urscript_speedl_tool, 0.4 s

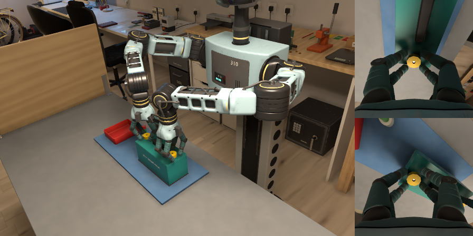R -169 630 891, 0 100 0, 96 0 -28, 23, tips 18 -20 131, 19 20 131, -19 20 131, -19 -20 131. L -69 630 772, 0 100 0, 65 0 76, 23, tips 18 20 131, 19 -20 131, -19 -20 131, -19 20 131. Base. Camera 753, -4 53 84, 100 8 0

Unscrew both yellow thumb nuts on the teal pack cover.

speedl(in_tool([0.001, -0.001, -0.003, -0.02, 0.00, 2.08]), a=5) # right
rq_move(203) # right
set_thumb([0.000, 0.000, 0.000]) # right
set_index([0.000, 0.000, 0.000]) # right
set_middle([0.000, 0.000, 0.000]) # right
set_ring([0.000, 0.000, 0.000]) # right
speedl(in_tool([0.000, 0.000, -0.005, 0.00, -0.01, 2.08]), a=5) # left
rq_move(202) # left
set_thumb([0.000, 0.000, 0.000]) # left
set_index([0.000, 0.000, 0.000]) # left
set_middle([0.000, 0.000, 0.000]) # left
set_ring([0.000, 0.000, 0.000]) # left
set_base([0.000, 0.000, 0.000])
